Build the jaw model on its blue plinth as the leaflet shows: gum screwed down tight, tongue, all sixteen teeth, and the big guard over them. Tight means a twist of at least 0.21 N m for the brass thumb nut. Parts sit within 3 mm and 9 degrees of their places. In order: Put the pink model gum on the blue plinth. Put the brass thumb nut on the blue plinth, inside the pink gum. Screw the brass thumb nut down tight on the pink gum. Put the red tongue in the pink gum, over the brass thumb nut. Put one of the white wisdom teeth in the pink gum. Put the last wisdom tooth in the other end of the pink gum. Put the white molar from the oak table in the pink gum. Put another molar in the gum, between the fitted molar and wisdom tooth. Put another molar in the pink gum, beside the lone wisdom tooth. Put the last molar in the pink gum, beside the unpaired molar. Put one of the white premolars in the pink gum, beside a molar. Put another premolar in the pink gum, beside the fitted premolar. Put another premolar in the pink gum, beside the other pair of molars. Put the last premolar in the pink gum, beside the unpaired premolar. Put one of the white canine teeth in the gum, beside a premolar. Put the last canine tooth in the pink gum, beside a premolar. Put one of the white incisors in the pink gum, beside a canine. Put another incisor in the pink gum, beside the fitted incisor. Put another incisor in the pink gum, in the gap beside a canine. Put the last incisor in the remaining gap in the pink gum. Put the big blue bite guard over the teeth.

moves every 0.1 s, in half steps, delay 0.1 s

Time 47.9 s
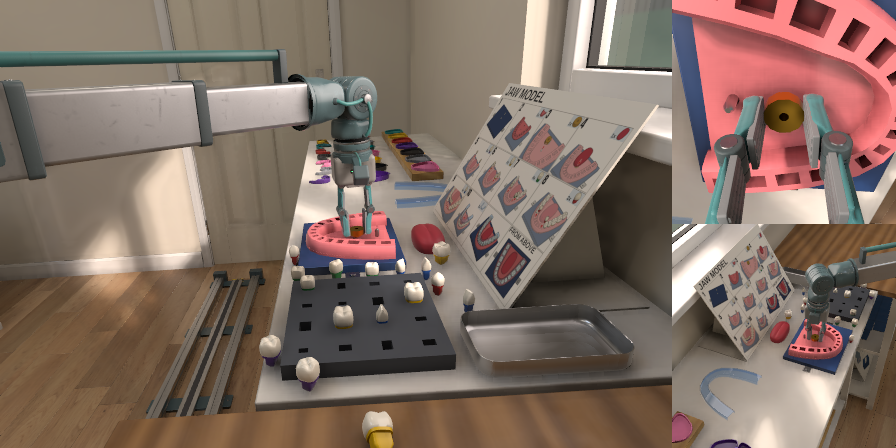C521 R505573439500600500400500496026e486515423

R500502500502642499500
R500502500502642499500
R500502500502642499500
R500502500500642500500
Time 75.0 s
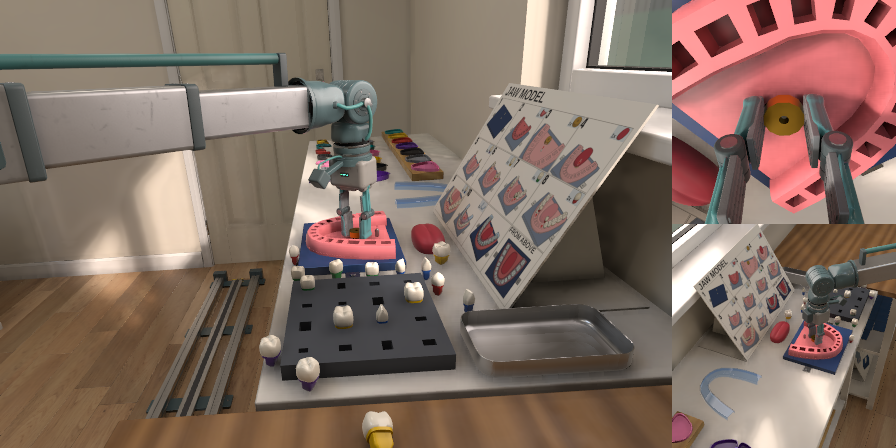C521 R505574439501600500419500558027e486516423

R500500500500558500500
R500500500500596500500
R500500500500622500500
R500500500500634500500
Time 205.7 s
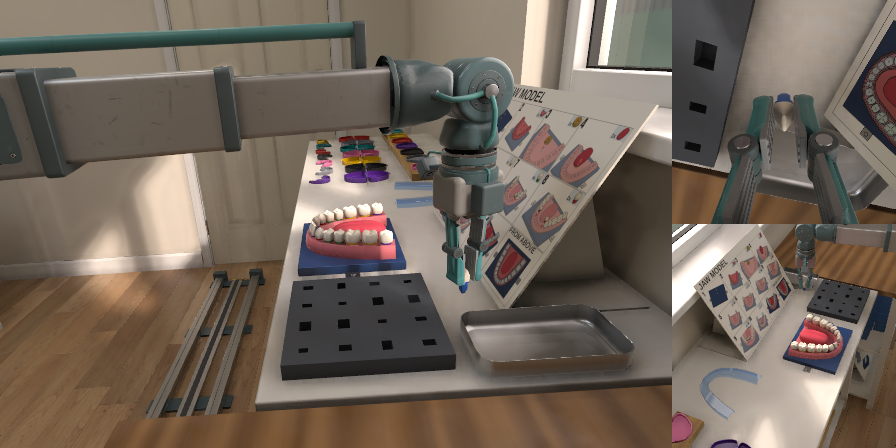C521 R538568380500600499592500538013e514511376

R416434598501522502500
R408452607501524504500
R405466610501526504500
R404478613499526504500
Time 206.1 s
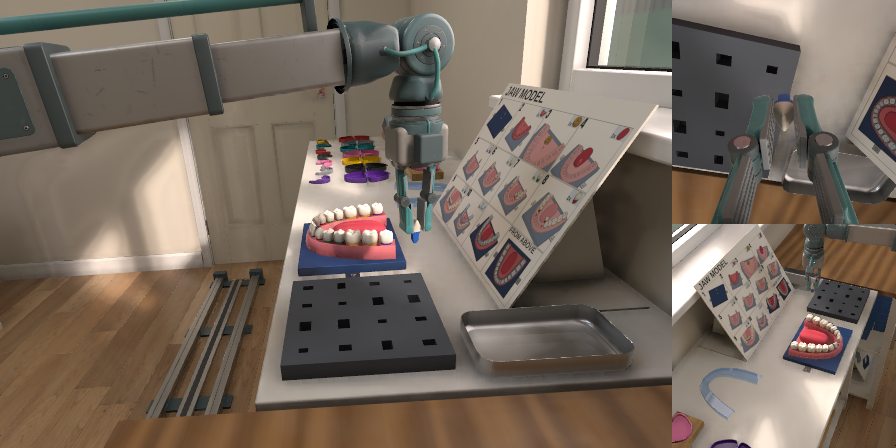C521 R523554398499600499597501524013e501500389

R402488613499526504500
R401496616499526504500
R401504616501526502500
R402514613501526502500
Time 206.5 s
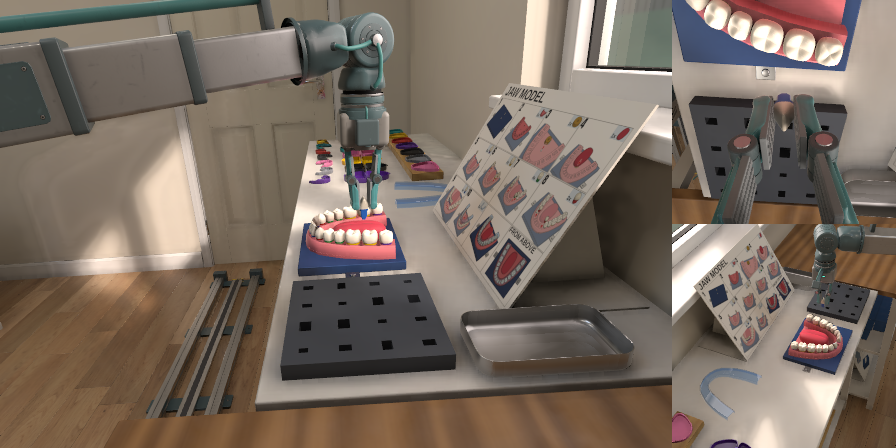C521 R506552418497600499600503509013e487497406

R405524610501526502500
R416536598501524504500
R429548581501520504500
R455554550
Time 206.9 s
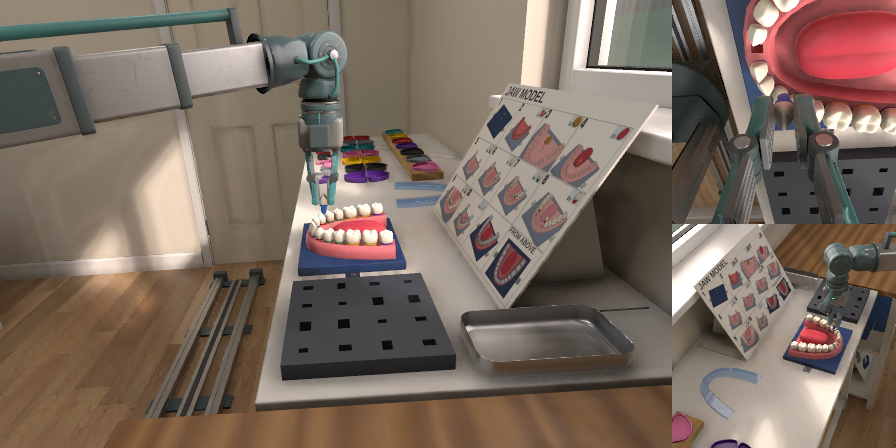C521 R490557436496600499600504494013e473500421

R478550524
R494534508500502500500
hold
R500504500
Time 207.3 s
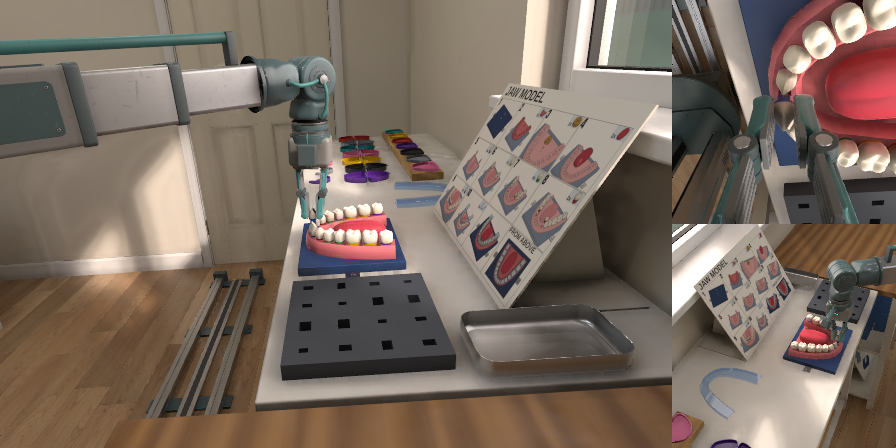C521 R486565441495600500599505490013e468508427

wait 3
R500502500
R500506500
R500510500
R500512500
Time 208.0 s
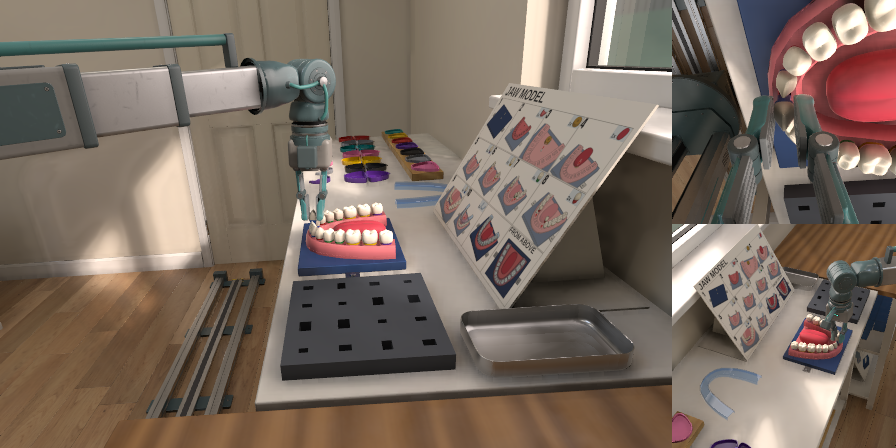C521 R486565441495600499599505490013e468508427

R502514499
R502514499
R500514500
R500514500
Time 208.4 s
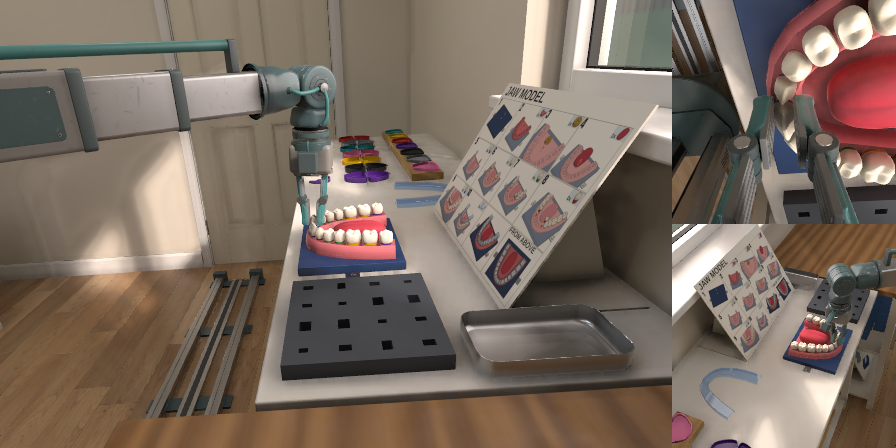C521 R486568441495600499599505490013e468510427

R500514500
hold
hold
hold
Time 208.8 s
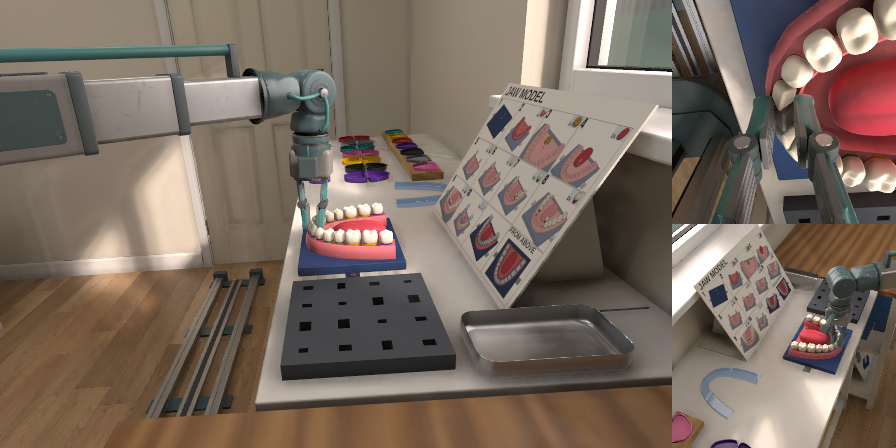C521 R486569441495600500599505490013e468512427

R500502500499500503510
R500502500499500503507
hold
hold
R500502500
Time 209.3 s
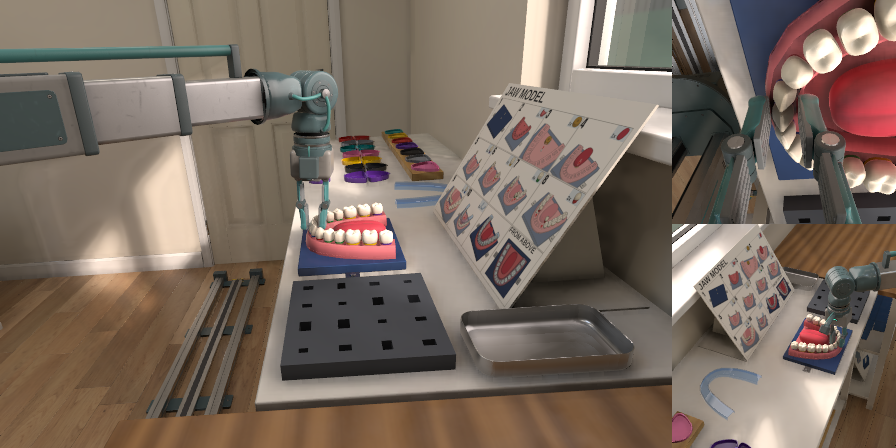C521 R486570441494600499599506490021e469512427

hold
R500488500
R500466500
R508454506502492499500
R523456518502482499500
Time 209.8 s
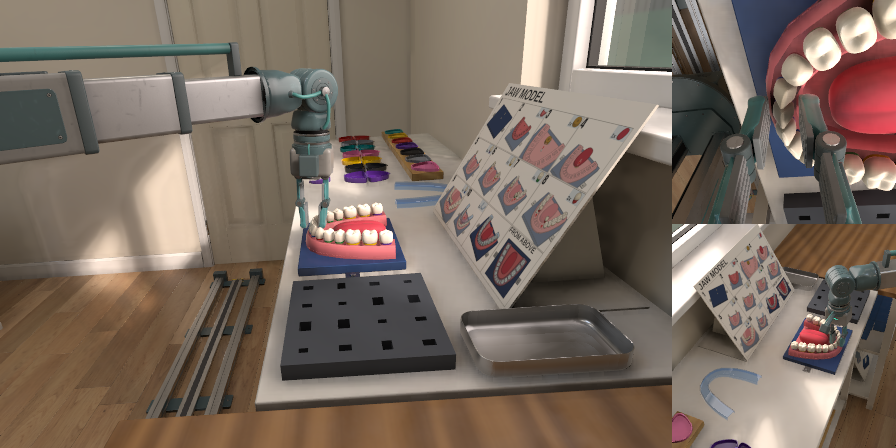C521 R486568441494600499599506490021e469511427

R546470540502464499531
R573480563503442497500
R595486581503424497500
R610492593503414497500
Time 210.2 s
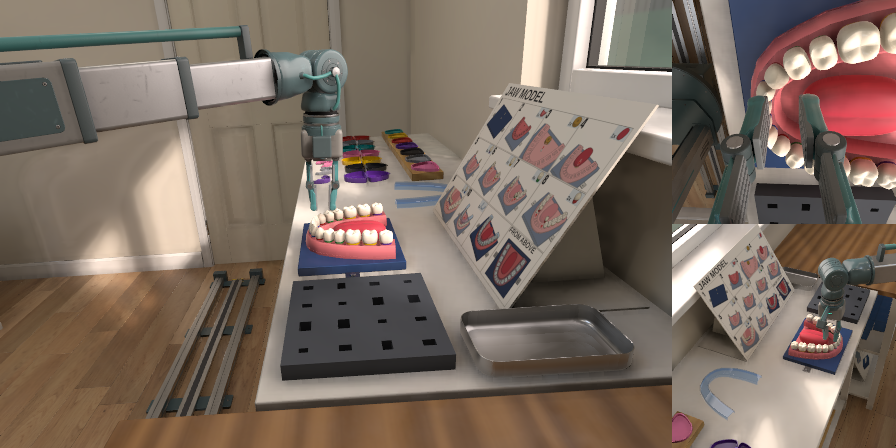C521 R492562447495600499599505509023e475505432

R617496597504408499500
R620500600504406499500
R618502601503406497500
R618506601503406497500
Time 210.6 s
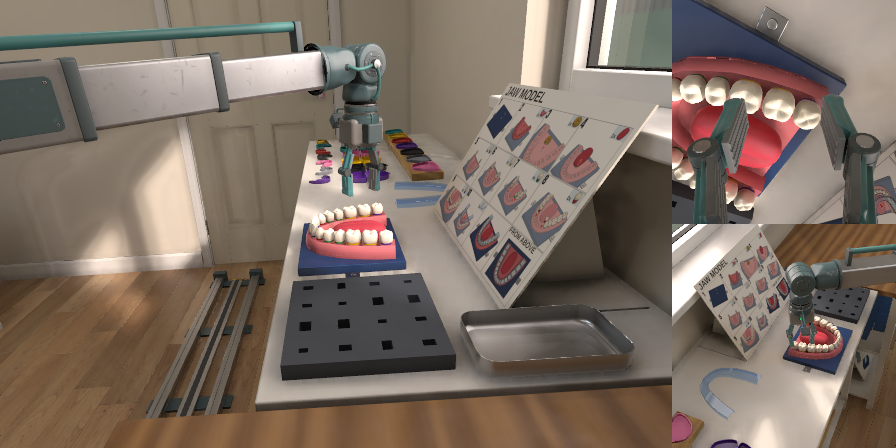C521 R512560463496600499581504558052e494504448

R618510599503406497500
R618516599503406497500
R615522596503408497500
R606530590503414497500
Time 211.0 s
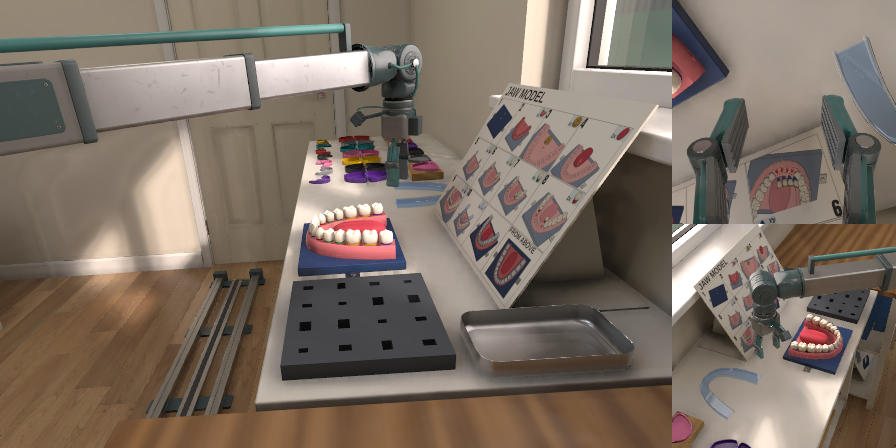C521 R532562480498600499537501593052e514506466

R588538573501428497500
R563544551501450497500
R534540529501470497500
R515524514
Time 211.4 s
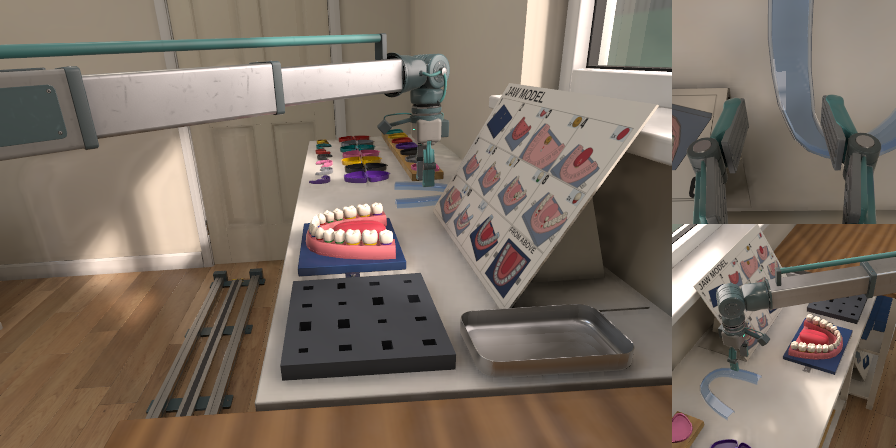C521 R548568494499600500494500600052e529511479

hold
hold
hold
R499518498
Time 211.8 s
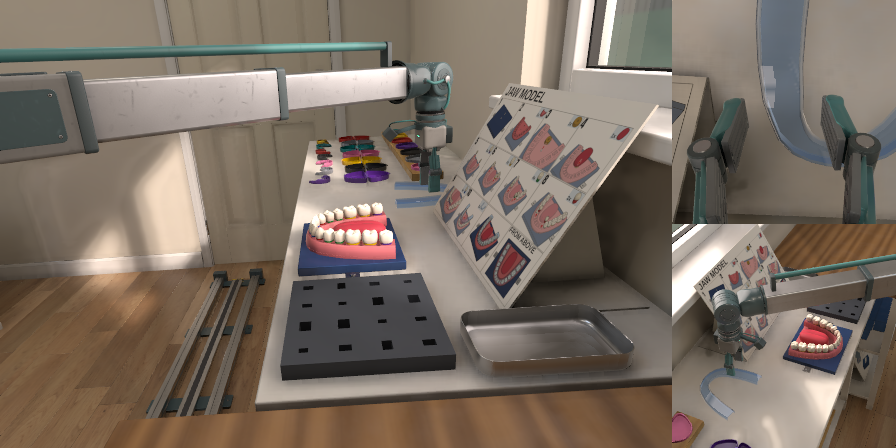C521 R550571496500600500487500599052e531514480

R501534497
R502546499
R502544499
R500530500
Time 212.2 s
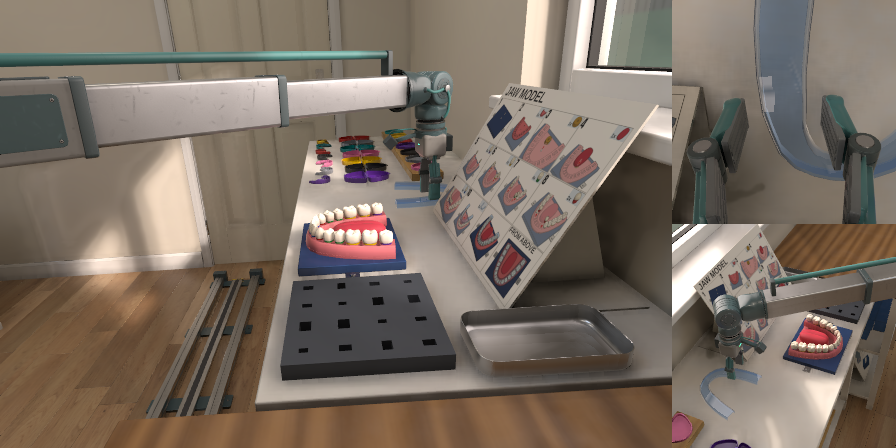C521 R551577496500600500488500599052e531518480

hold
R500504500
hold
R500500500500500500460
R500500500500500500460
